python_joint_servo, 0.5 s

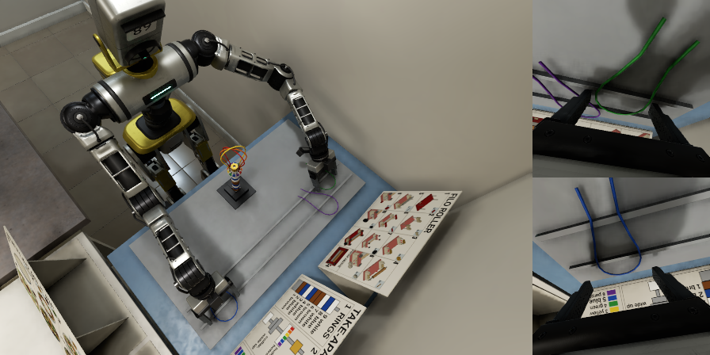R joints 52 3 7 58 0 -80 -7, 676 -280 67, 50 -1 -87, 2 100 0, 100. L joints 60 44 -65 73 54 -58 29, 628 309 29, 53 -1 -85, 1 100 0, 96. Torso joints 462. Base. Camera 734 -232 984, -26 35 -90, 72 69 6
right.servo_j([0.910, 0.055, 0.120, 1.009, -0.001, -1.399, -0.115])
right.gripper.move(0.100)
left.servo_j([1.042, 0.768, -1.126, 1.280, 0.940, -1.017, 0.506])
left.gripper.move(0.096)
torso.move(0.462)
base.move(0.000, 0.000, 0.000)

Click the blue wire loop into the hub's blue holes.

left.gripper.move(0.070)
